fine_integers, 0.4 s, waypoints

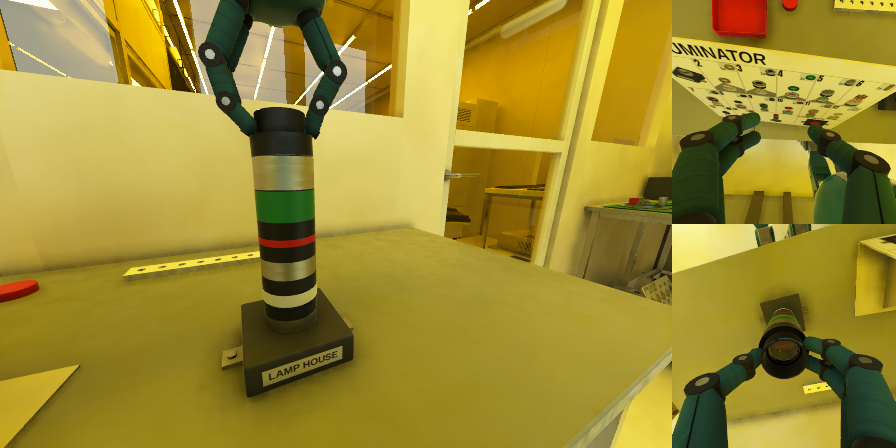R 426 -83 250, 0 0 -100, 19 98 0, 41, tips 0 -30 145, 12 29 146, -12 28 146. L 357 330 307, 24 0 -97, -1 -100 0, 52, tips 0 35 145, 12 -34 146, -12 -34 146. Base. Camera 191 -38 200, 89 -39 -22, -40 -91 0
42642,-8329,24972,3009,31259,-33,4095,0,-2955,14507,1151,2916,14634,-1152,2783,14586,35660,32964,30732,31179,-91,3819,5174,0,3509,14493,1151,-3379,14630,-1152,-3370,14607,0,0,0

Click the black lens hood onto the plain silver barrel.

42748,-8375,23758,3005,31281,-154,2621,0,-1044,13951,1151,1314,14223,-1152,1524,14317,35740,32965,30710,31182,-94,3807,5229,0,3543,14473,1151,-3409,14634,-1151,-3403,14612,6,-8,0
